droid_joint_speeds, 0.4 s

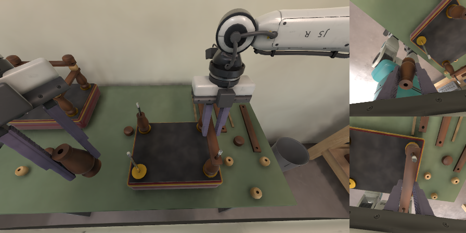R joints 104 33 -101 109 -71 86 -107, 372 -115 178, -17 0 -99, 0 -100 0, 27. L joints 114 65 -90 132 -48 88 -60, 248 169 280, -24 -30 -92, 77 -64 0, 40. Torso joints 378. Base. Camera 145 -2 540, 62 -2 -79, -3 -100 0

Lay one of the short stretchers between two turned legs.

[0.00, -0.01, 0.00, -0.01, 0.00, 0.00, -0.01, 0.64, 0.00, 0.00, 0.00, 0.00, 0.00, 0.00, 0.00, 0.77, 0.000, 0.000, 0.000, 0.000]
